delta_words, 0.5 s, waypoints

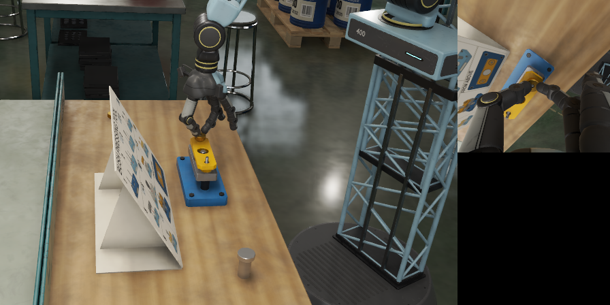R -5 787 1531, -1 100 0, 73 0 68, 8, tips 0 -16 173, 30 105 172, 0 15 176, -30 97 175. Camera 928, 4 49 87, 100 -9 0

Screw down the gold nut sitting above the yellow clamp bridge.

R left 1 down 7 near 3 ccw 2 open 26t500483503i500518487m500515502r500521487
